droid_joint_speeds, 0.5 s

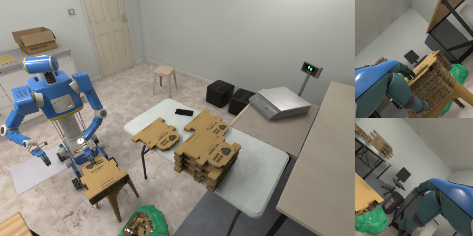R joints -23 40 -4 129 4 -23 33, 485 -291 693, 64 9 -77, 76 10 64, 75, tips 15 2 125, 21 92 125, 4 91 125. L joints 14 12 -67 79 -63 -63 101, 494 -24 479, 60 0 -80, -80 0 -60, 76, tips 15 -2 125, 21 -93 125, 4 -93 125. Torso joints 417. Base. Camera 1778 -194 1832, -58 53 -63, 67 74 0

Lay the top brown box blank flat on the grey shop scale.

[0.00, 0.00, 0.00, 0.00, 0.00, 0.00, 0.00, 0.23, 0.000, 0.000, 0.000, 0.000, 0.000, 0.000, 0.000, 0.000, 0.000, -0.06, 0.02, -0.02, 0.09, -0.03, -0.04, -0.03, 0.23, 0.000, 0.000, 0.000, 0.000, 0.002, 0.000, 0.000, 0.000, 0.000, 0.000, 0.000, 0.000, 0.000]
